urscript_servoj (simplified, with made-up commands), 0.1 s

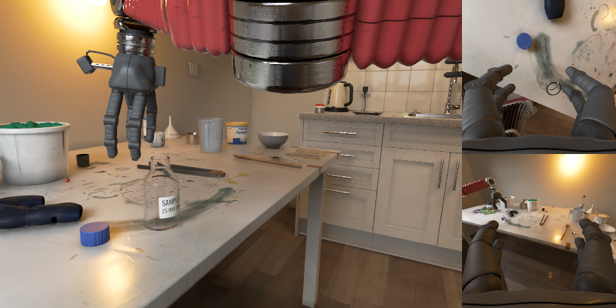R joints 33 14 6 126 81 -80 65, 493 -101 334, 40 91 -7, 92 -40 3, 126, tips 18 -74 147, 18 74 147, -18 74 147, -18 -74 147. L joints 20 81 6 75 -106 98 -30, 415 729 173, 14 8 -99, 96 -24 12, 86, tips 18 51 146, 18 -51 146, -18 -51 146, -18 51 147. Torso joints 376. Camera -159 709 260, 95 -26 -19, -27 -96 1
right: servoj([0.5676, 0.2375, 0.1030, 2.2058, 1.4184, -1.4034, 1.1412])
right: rq_move(0)
right: set_thumb([0.018, -0.074, 0.147])
right: set_index([0.018, 0.074, 0.147])
right: set_middle([-0.018, 0.074, 0.147])
right: set_ring([-0.018, -0.074, 0.147])
left: servoj([0.3410, 1.4126, 0.1019, 1.3093, -1.8562, 1.7033, -0.5304])
left: rq_move(82)
left: set_thumb([0.018, 0.051, 0.146])
left: set_index([0.018, -0.051, 0.146])
left: set_middle([-0.018, -0.051, 0.146])
left: set_ring([-0.018, 0.051, 0.147])
set_torso([0.376])

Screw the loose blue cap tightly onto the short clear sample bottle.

right: servoj([0.5687, 0.2378, 0.1033, 2.2061, 1.4190, -1.4038, 1.1422])
left: servoj([0.4654, 1.3732, 0.0121, 1.2227, -1.9078, 1.7266, -0.2904])
left: rq_move(80)
left: set_ring([-0.018, 0.050, 0.147])
